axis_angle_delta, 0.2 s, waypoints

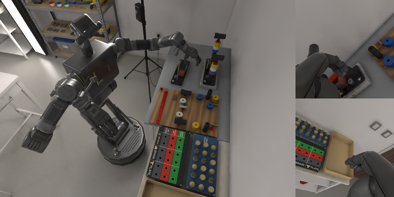R 381 -306 450, 0 0 -100, 100 0 0, 96, tips 15 -12 123, 21 106 124, 4 106 125, -13 107 122, -28 104 102. L 479 459 269, 4 17 -98, -98 -21 -8, 64, tips 15 -7 124, 24 -87 126, 6 -86 126, -10 -40 66, -22 -39 60. Base. Camera 770 -511 1126, -36 50 -79, 84 54 -5

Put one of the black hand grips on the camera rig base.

right position: 0.0 0.0 0.0
left position: 0.9 -2.4 1.3; rotation: 0.16 -0.34 -0.93 4.1; gripper: 6.3; thumb: 0.0 0.0 0.0; index: 0.0 0.0 0.0; middle: 0.0 -0.1 0.0; ring: 0.0 0.0 0.0; little: 0.0 0.0 0.0
base: 0.0 0.0 0.0
